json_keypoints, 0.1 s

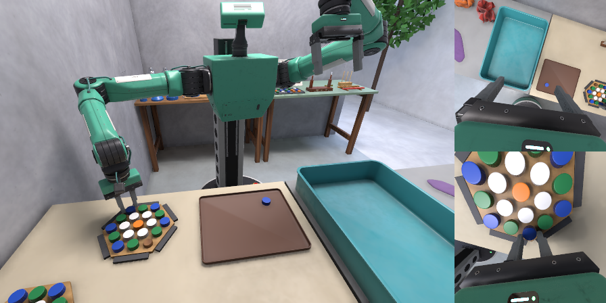R 487 -552 810, 0 1 -100, 36 -93 -1, 29. L 619 59 1231, 39 1 -92, -4 -100 -3, 110. Base. Camera 1081 -391 1313, -83 26 -50, 30 95 -1
{"right": {"points": [487.9, -553.3, 930.4, 478.7, -529.4, 810.7, 496.2, -575.4, 810.2]}, "left": {"points": [572.5, 57.8, 1341.6, 616.6, -5.9, 1229.2, 621.3, 124.0, 1232.6]}, "base": [0.0, 0.0, 0.000]}

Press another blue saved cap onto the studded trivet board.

{"right": {"points": [488.8, -553.2, 927.2, 484.3, -542.4, 807.3, 491.5, -561.4, 807.1]}, "left": {"points": [573.6, 57.2, 1341.2, 617.6, -6.5, 1228.7, 622.3, 123.4, 1232.3]}, "base": [0.0, 0.0, 0.001]}
